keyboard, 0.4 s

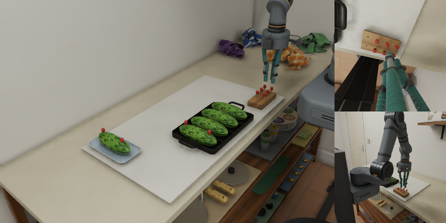R 391 561 1177, -1 100 0, -32 0 95, 21. Base. Camera 671, -3 51 86, 100 6 0

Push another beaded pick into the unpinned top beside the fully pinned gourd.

> d10 f15 w6 q4
